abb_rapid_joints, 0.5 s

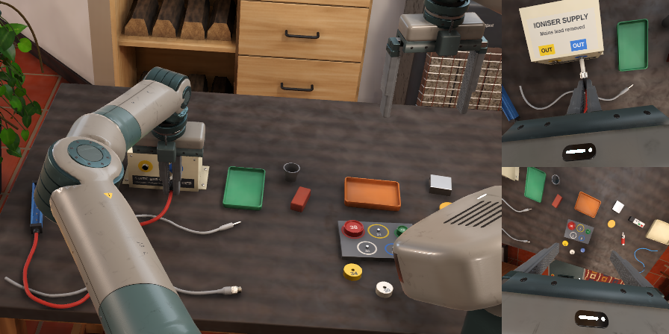R joints 121 24 -106 66 -63 98 -139, 700 -174 313, 0 0 -100, 0 -100 0, 128. L joints 101 24 -113 57 104 -68 19, 834 253 63, 21 -4 -98, -20 -98 0, 7. Torso joints 593. Camera -367 334 1015, 79 -16 -60, -16 -99 5
T_ROB_R: MoveAbsJ [120.6,23.9,-106.1,66.5,-63.1,98.0,-139.2], vmax, fine, tool0;
T_ROB_R: g_MoveTo 128.0;
T_ROB_L: MoveAbsJ [100.7,23.9,-113.4,57.0,103.9,-68.4,19.4], vmax, fine, tool0;
T_ROB_L: g_MoveTo 7.5;
Set_torso [593.4];

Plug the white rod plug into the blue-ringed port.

T_ROB_R: MoveAbsJ [120.5,23.9,-106.1,66.4,-63.1,98.0,-139.3], vmax, fine, tool0;
T_ROB_L: MoveAbsJ [99.6,21.7,-112.5,52.0,104.5,-69.3,16.8], vmax, fine, tool0;
T_ROB_L: g_MoveTo 0.4;
